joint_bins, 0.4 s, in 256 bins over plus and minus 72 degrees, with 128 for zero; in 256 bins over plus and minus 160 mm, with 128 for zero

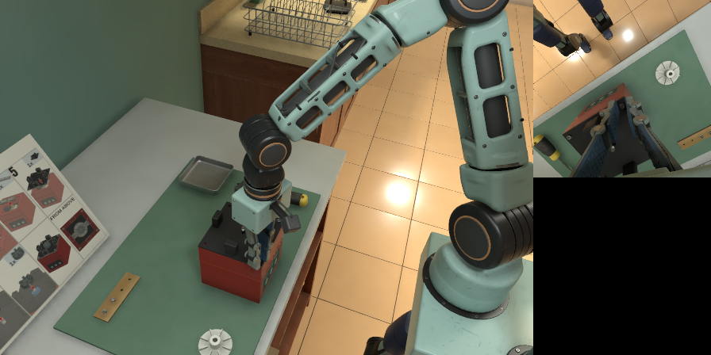R joints 45 29 66 124 -36 49 61, 404 66 163, 0 0 -100, 30 95 0, 16. Torso joints 430. Base. Camera 223 575 855, 24 -70 -67, -93 -36 5

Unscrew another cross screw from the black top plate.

113 117 108 128 145 122 203 29 128 128 128 128
